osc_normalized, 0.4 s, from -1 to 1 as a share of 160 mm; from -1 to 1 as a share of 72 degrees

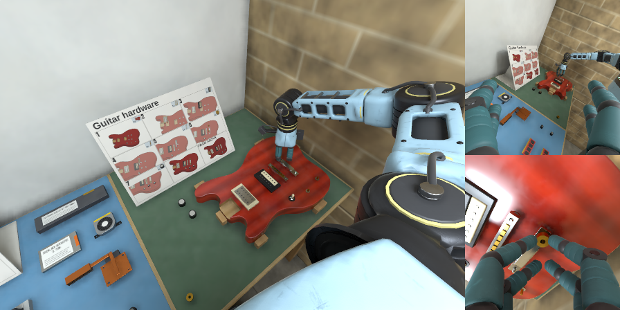R 400 -505 78, -10 -7 -99, 60 -80 0, 13, tips 19 -14 130, 19 15 131, -19 10 129, -19 -9 129. L 353 362 359, 36 -92 -14, -85 -38 37, 112, tips 19 66 131, 19 -66 131, -19 -66 131, -19 66 131. Base. Head -38 49. Camera 114 -48 664, 52 -40 -75, -61 -79 0

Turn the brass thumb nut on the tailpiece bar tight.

[0.006, 0.091, 0.003, -0.007, 0.003, -0.691, 1.00, 0.000, 0.011, -0.005, 0.000, -0.012, -0.004, 0.000, -0.012, -0.002, 0.000, 0.009, -0.001, 0.002, 0.000, -0.001, 0.000, 0.000, 0.000, -1.00, 0.000, 0.000, 0.000, 0.000, 0.000, 0.000, 0.000, 0.000, 0.000, 0.000, 0.000, 0.000, 0.000, 0.000, 0.000, 0.000, 0.000]
